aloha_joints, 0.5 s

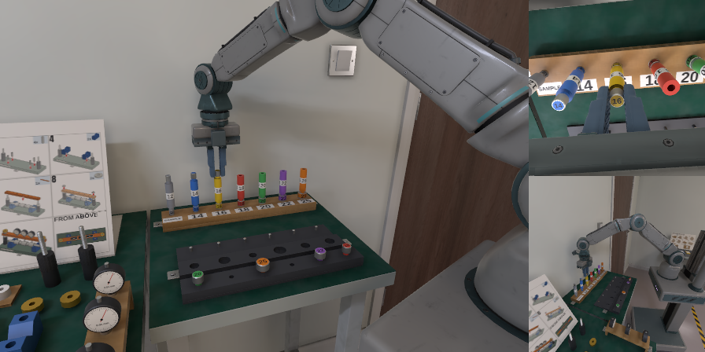R joints -6 50 10 69 -9 62 34, 687 125 121, 0 0 -100, -30 -95 0, 14. Torso joints 518. Base. Camera 12 471 392, 76 -55 -35, -59 -81 1
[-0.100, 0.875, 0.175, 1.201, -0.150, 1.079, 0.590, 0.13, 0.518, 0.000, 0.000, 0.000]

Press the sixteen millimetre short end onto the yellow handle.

[-0.100, 0.877, 0.175, 1.197, -0.149, 1.083, 0.590, 0.33, 0.518, 0.000, 0.000, 0.000]
